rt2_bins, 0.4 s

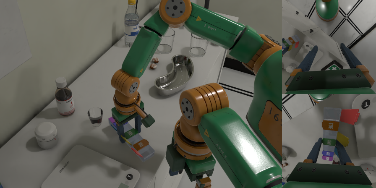R 348 -296 40, -9 -12 -99, 94 30 -13, 47. L 329 -4 196, 0 0 -100, 0 100 0, 80. Camera 514 243 699, -25 -71 -66, -95 32 3

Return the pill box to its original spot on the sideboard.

0 109 99 129 130 127 159 125 128 128 128 128 128 128 0
